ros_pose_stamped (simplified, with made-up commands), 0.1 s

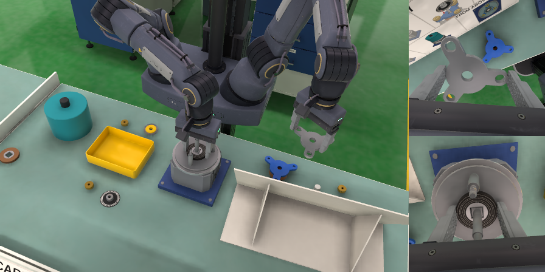R 443 113 123, 0 -1 -100, 0 -100 1, 55. L 372 387 228, 0 0 -100, -50 -86 0, 86. Base. Camera 1066 334 916, -64 -21 -74, -36 93 4
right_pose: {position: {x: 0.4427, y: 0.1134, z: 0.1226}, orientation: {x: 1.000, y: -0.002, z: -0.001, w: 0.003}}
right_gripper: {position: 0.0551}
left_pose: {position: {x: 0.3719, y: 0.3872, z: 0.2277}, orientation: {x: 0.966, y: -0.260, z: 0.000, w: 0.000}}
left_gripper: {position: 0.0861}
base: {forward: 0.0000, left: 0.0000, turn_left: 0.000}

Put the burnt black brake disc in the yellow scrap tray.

right_pose: {position: {x: 0.4428, y: 0.1141, z: 0.1338}, orientation: {x: 1.000, y: -0.002, z: 0.000, w: 0.002}}
right_gripper: {position: 0.0455}
left_pose: {position: {x: 0.3719, y: 0.3873, z: 0.2284}, orientation: {x: 0.966, y: -0.260, z: 0.000, w: -0.001}}
left_gripper: {position: 0.0760}
